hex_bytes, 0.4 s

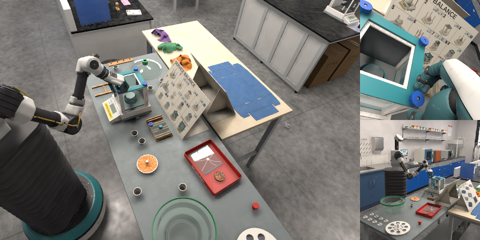R -282 879 936, 0 100 0, 97 0 23, 34, tips 15 22 124, 24 71 126, 6 71 125, -10 41 64, -22 40 58. Base. Camera 1123, 5 76 64, 100 -6 0

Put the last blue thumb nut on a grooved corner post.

7FD7FB7C4800800800A357FF7F380080080D80080080080080080080F800800800800800800
